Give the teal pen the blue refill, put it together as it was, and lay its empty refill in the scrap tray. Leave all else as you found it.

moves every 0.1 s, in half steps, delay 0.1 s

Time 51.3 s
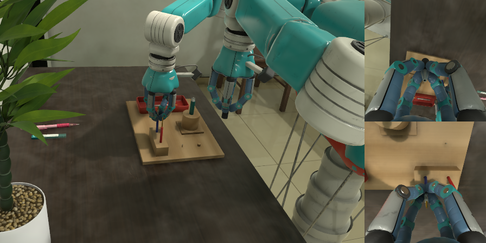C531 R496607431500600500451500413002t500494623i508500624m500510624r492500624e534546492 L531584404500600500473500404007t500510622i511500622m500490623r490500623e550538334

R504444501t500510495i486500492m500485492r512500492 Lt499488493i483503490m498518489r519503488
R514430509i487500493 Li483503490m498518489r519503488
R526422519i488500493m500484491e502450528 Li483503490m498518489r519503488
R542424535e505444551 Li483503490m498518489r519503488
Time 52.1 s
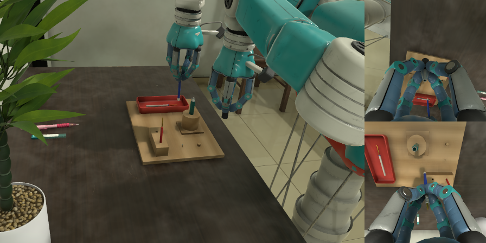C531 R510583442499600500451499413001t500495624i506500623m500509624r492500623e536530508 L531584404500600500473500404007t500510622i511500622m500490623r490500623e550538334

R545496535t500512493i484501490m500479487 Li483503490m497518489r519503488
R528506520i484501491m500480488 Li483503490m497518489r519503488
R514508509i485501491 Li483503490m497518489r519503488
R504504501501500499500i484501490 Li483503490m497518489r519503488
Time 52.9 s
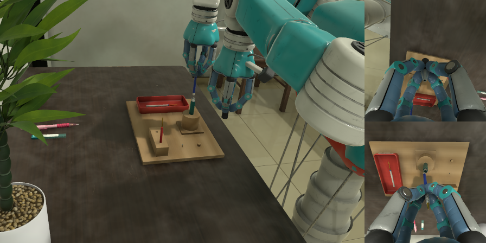C531 R518584449500600500451500413000t500496623i506500623m500509624r493500623e538528519 L531584404500600500473500404007t500510622i511500622m500490623r490500623e550538334

R504498499i484502490 Li483503490m497518489r519503488
R504500496i484502491 Li483503490m497518489r519503488
R504504496i485502491 Li483503490m497518489r519503488
R504508499i485502491 Lt499488493i483503489m497518488r519503487
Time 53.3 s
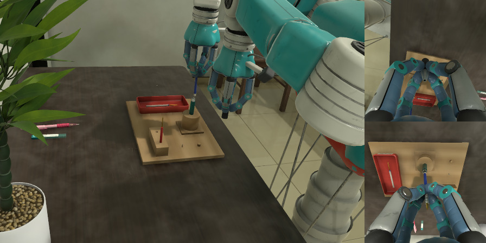C531 R519584448500600500451500413000t500495624i506500623m500509624r493500623e538528518 L531584404500600500473500404007t500510622i511500622m500490623r490500623e550538334

R503508500i484502490 Li483503489m497518488r519503487
Ri484502490 Li483503490m497518489r519503488
Ri485502490m500479487 Li483503490m498518489r518503489
R503498500i485502490 Li483503490m498518489r518503489
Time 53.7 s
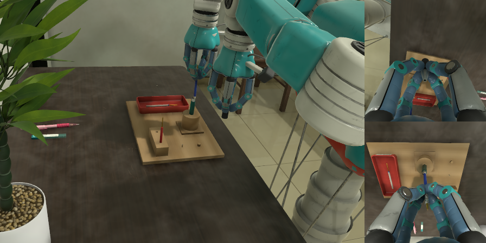C531 R519586448500600500451500413000t500495624i506500623m500509624r493500623e538529518 L531584404500600500473500404007t500510622i511500622m500490623r490500622e550538334

Ri485502490 Lt499488493i483503490m498518489r519503488
Ri485502491 Lt499488493i483503490m498518489r519503488
R501508501i485503491 Lt499488493i483503490m498518489r519503488
R500522500i485503491 Lt499488493i483503490m498518489r519503488
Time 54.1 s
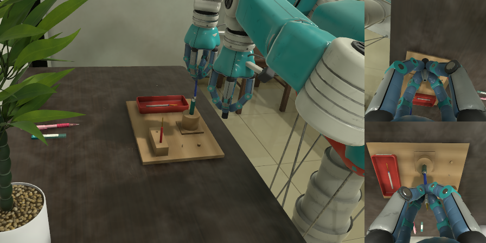C531 R519586448500600500451500413000t500495624i506500623m500509624r493500623e538529518 L531584404500600500473500404007t500510622i511500622m500490623r490500622e550538334

R500536503t500511493i485503491e496514499 Lt499488493i483503490m498518489r519503488
R499546504i485503491e496518501 Lt499488493i483503490m498518489r519503488
R500548506i485503491 Lt499488493i483503490m498518489r519503488
R501546504t500513492i485503491 Lt499488493i483503490m498518489r519503488
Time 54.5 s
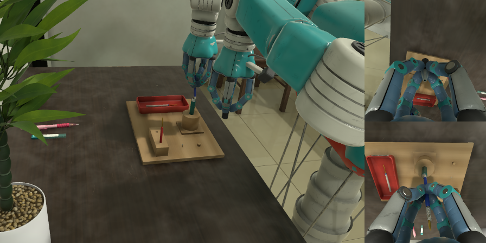C531 R518592449500600500451500413001t500495624i507500623m500509624r493500622e537531518 L531584404500600500473500404007t500510622i511500622m500490623r490500622e550538334

R501536501i486503492 Lt499488493i483503490m498518489r519503488
R503528503t500512493i486503492 Lt499488493i483503490m498518489r519503488
R503518503i486503492r515501491 Lt499488493i483503490m498518489r519503488
Ri483500490r515501491 Lt499488493i483503490m498518489r519503488
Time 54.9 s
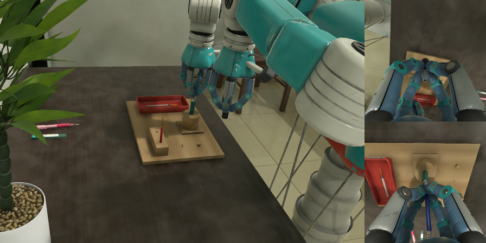C531 R518598449500600500451500413001t500496623i506500623m500510624r493500622e536535518 L531584404500600500473500404007t500510622i511500622m500490623r490500622e550538334

Ri483500489m500478486r515501491 Lt499488493i483503490m498518489r519503488
Ri485500490r516500490 Lt499488493i483503490m498518489r519503488
Rt500511493i486500491m500480488r515500491 Lt499488493i483503490m498518489r519503488
Rt500505497i493500496m500491495r507500496 Lt499488493i483503490m498518489r519503488
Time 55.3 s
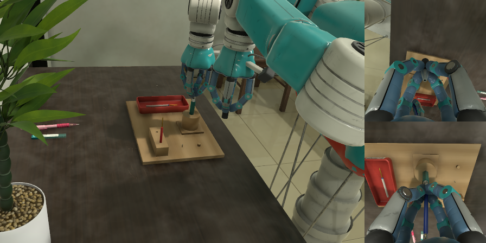C531 R518598449500600500451500413001t500495623i506500623m500510624r493500623e536535519 L531584404500600500473500404007t500510622i511500622m500490623r490500622e550538334

R503502500t500500499i499500500m500501500r499500500 Lt499488493i483503490m498518489r519503488
R501492499t500498500i502500500m500502500r498500500 Lt499488493i483503490m498518489r519503488
R501488499t500497500i503500500m500503500r497500500 Lt499488493i483503490m498518489r519503488
R500476500t500496500i503500500m500503500r496500500 Lt499488493i483503490m498518489r519503488
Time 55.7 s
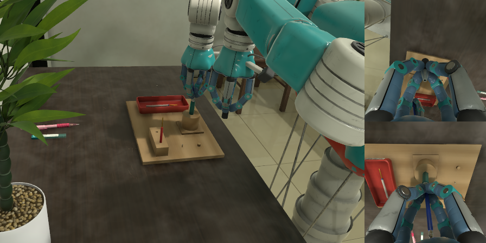C531 R518599449500600500451500413005t500493624i508500623m500512625r491500623e536536518 L531584404500600500473500404007t500510622i511500622m500490623r490500622e550538334

R501462501t500490500i509500500m500508499r490500500 Lt499488493i483503490m498518489r519503488
R503450500t500483500i517500500m500514499r483500500 Lt499488493i483503490m498518489r519503488
R501444501t500484500i516500500r485500500 Lt499488493i483503490m498518489r519503488
R499442531m500509499r490500500 L498496516500496500500t499488493i483503490m498518489r519503488
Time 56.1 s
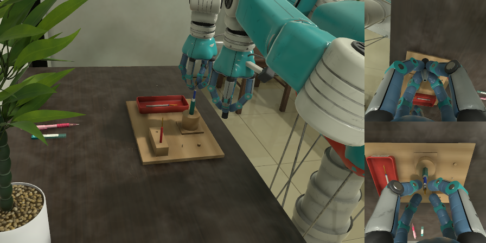C531 R518591449500600500451500413025t500481624i517500623m500520624r480500623e537532519 L531583404500600500473500404007t500510622i511500622m500490623r490500622e550538334

R499448574e524472563 L492496535500490500500t499488493i483503490m498518489r519503488
R496462609e536478593 L485494565500488500500t499488493i483503490m498518489r519503488
R496478626e545492604 L480492589500486500500t499488493i483503490m498518489r519503488
R497490633e552502606 L475492601500486500500t499488493i483503490m498518489r519503488
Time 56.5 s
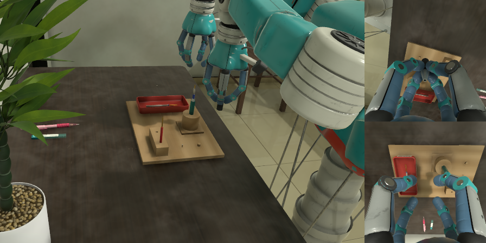C531 R517581466500600500451500413039t500474624i526500623m500526623r474500623e542527531 L529583413500600500479500402007t500510622i511500622m500490623r490500622e547537341

R496496634e557508600 L474492608501486501500t499488493i483503490m498518489r519503488
R498498616e555506580 L474494608501486501500t499488493i483503490m498518489r519503488
R500500589 L475498604500486500500t499488493i483504490m498518489r519503488
R499498559 L478500587500486500500t499488493i483504490m498518489r519503488
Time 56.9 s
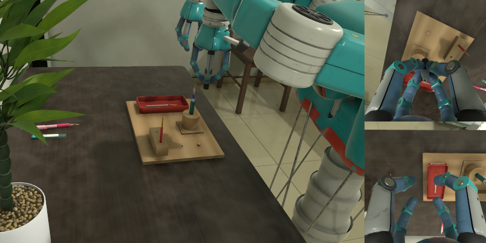C531 R516581492500600500451500413039t500474624i526500623m500526623r473500623e553528552 L522582437501600500490500401007t500510622i511500622m500490623r490500622e543536364

R499498534 L485502565500486503500t499488493i483504490m498518489r519503488
R501496513 L491504539500486503500t499488493i483504490m498518489r519503488
L494506520501486501500t499488493i483504490m498518489r519504488
L498502507501490501500t499488493i483504490m498518489r519504488
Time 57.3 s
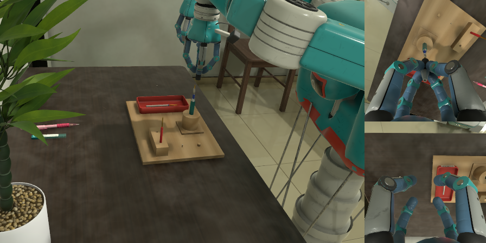C531 R515581499500600500451500413039t500474624i526500623m500526623r473500623e558528557 L519583449500600499501499400007t500510622i511500622m500490623r490500622e544536381

R500498500 Lt499488493i483504490m498518489r519504488
Lt499488493i483504490m498518489r519504488
R503498500 L501498501t499488493i483504490m498518489r519504488
L501498501t499488493i483504490m498518489r519504488
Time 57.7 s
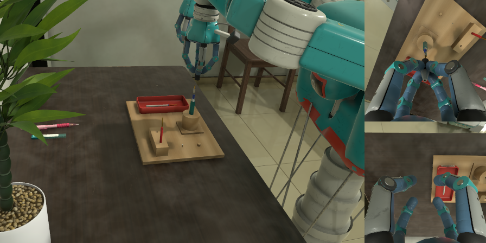C531 R515581499500600500451500413039t500474624i526500623m500526623r473500623e558528557 L519584449500600500504500400007t500510622i511500622m500490623r490500622e544536382

L501508501t499488493i483504489m498518489r519504488
L499522501t499488493i483504489m498518489r519504488
L499534501t499488493i483504490m498518489r519504488
L500540500t499488493i483504490m498518489r519504488
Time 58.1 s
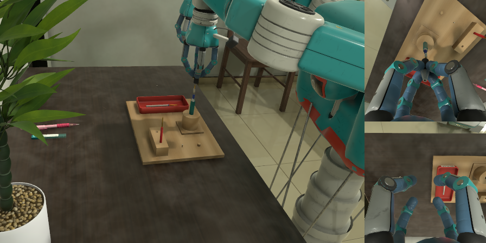C531 R515581499500600500451500413039t500474624i526500623m500526623r473500623e558528557 L518587450500600500504500400007t500510622i511500622m500490623r490500622e544537382

L503540500t499488493i483504490m498518489r519504488
L503538500t499488493i483504490m498518489r519504488
L503530500t499488493i483504490m498518489r519504488
L503522500t499488493i483504490m498518489r519504488
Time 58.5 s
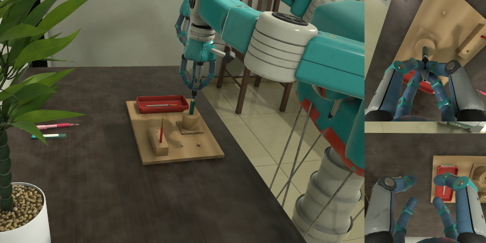C531 R515581499500600500451500413039t500474624i526500623m500526623r473500623e558528557 L518596450500600500504500400007t500510622i511500622m500490623r490500622e543542382

L503510500t499488493i483504490m498518489r519504488
Lt499488493i483504490m498518489r519504488
Lt499488493i483504490m498518489r519504488
Lt499488493i483504490m498518489r519504488
Lt499488493i483504490m498518489r519504488
L500498500500506500500t499488493i483504490m498518489r519504488
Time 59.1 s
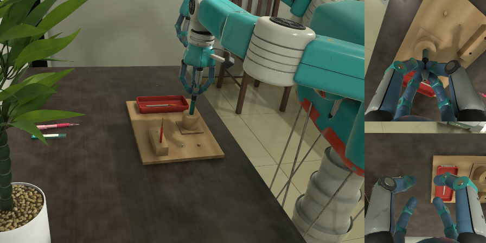C531 R515581499500600500451500413039t500474624i526500623m500526623r473500623e558528557 L518599450500600500504500400007t500510622i511500622m500490623r490500622e543544381

L500498500500514500500t499488493i483504490m498518489r519504488
L503500500500530500500t499488493i483504490m498518489r519504488
L503500500500548500500t499488493i483504490m498517489r519504488
L501500499500568500500i483504490m498517490r518504489
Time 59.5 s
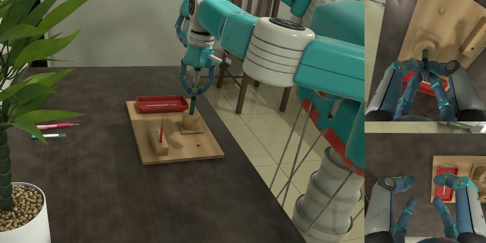C531 R515581499500600500451500413039t500474624i526500623m500526623r473500623e558528557 L518599450500600500487500401007t500511622i511500622m500490623r490500622e543544381

L500500500500582500500i483504489m498517489r518504488
L501500501500590500500i483504489m498517489r519504488
L503500500500592500500i483504490m498517489r519504488
L501500499499594501500i483504490m498517490r518504489
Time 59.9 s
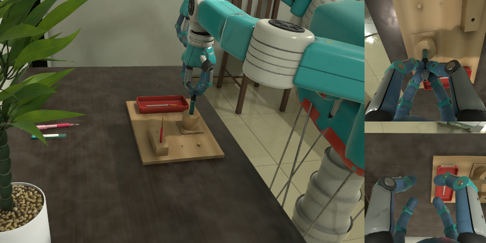C531 R515581499500600500451500413039t500474624i526500623m500526623r473500623e558528557 L518599450500600500433500426007t500511622i511500622m500490622r490500622e543545381

L501500499499594501500i483504490m498517490r518504489
L503500500499594501500i483504490m498517490r518504489
L501500499500594500500i483504490m498517490r518504489
L500500500500594500500i483504490m498517490r518504489
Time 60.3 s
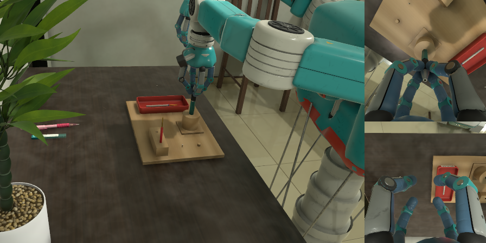C531 R515581499500600500451500413039t500474624i526500623m500526623r473500623e558528557 L518599450500600500401500487007t500511622i511500622m500490622r490500622e543545381

L500500500499594501500i483504490m498517490r518504489
L501500499499594501500i483504490m498517490r518504489
L501500499500592500500i483504490m498517490r518504489
L500498500500592500500i483504490m498517490r518504489
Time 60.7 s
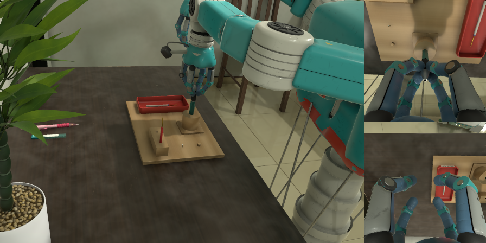C531 R515581499500600500451500413039t500474624i526500623m500526623r473500623e558528557 L518599450500600500415500553007t500510622i511500622m500490622r490500622e543546381

L500498500500594500500i483504490m498517490r518504489
L500500500499594501500i483504490m498517490r518504489
L500500500499592501500i483504490m498517490r518504489
L500498500500594500500i483504490m498517490r518504489
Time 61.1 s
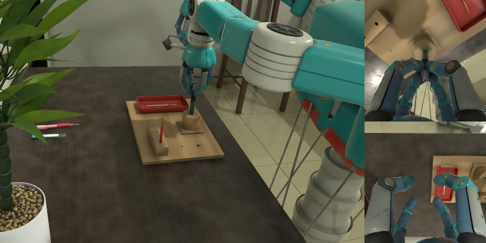C531 R515581499500600500451500413039t500474624i526500623m500526623r473500623e558528557 L518599450500600500469500595007t500510622i511500622m500490622r490500622e543546381

L500498500500594500500i483504490m498517490r518504489
L500500500500594500500i483504490m498517490r518504489
L501500501500592500500i483504490m498517490r518504489
L501500501500592500500i483504490m498517490r518504489
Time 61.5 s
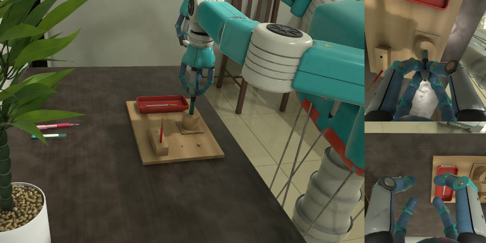C531 R515581499500600500451500413039t500474624i526500623m500526623r473500623e558528557 L518599450500600500537500593007t500510622i511500622m500490622r490500622e543547381

L503498500500594500500t499487493i483504490m498517490r518504489
L503498500500594500500i483504490m498517490r518504489
L500500500500594500500i483504490m498517490r518504489
L500500500500594500500t499488493i483504490m498517490r518504489
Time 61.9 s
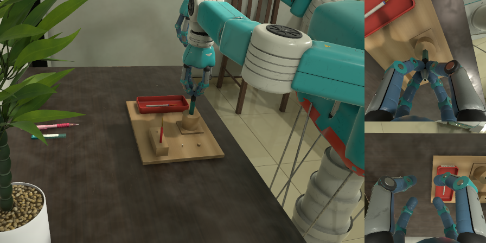C531 R515581499500600500451500413039t500474624i526500623m500526623r473500623e558528557 L518599450500600500588500548007t500510622i511500622m500490622r490500622e543547381

L503498500500594500500i483504490m498517490r518504489
L503498500500594500500i483504490m498517490r518504489
L501500501501592501500i483504490m498517490r518504489
L501500501501592501500i483504490m498517490r518504489
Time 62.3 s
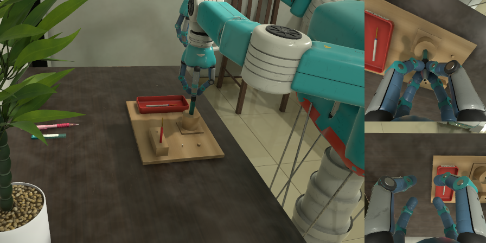C531 R515581499500600500451500413039t500474624i526500623m500526623r473500623e558528557 L518599450500600500598500481007t500510622i511500622m500490622r490500622e543547381

L503498500499594501500i483504490m498517490r518504489
L501498501499594501500i483504490m498517490r518504489
L501498501500572500500i483504490m498517490r518504489
L501498499500536500500i483504490m498517490r518504489
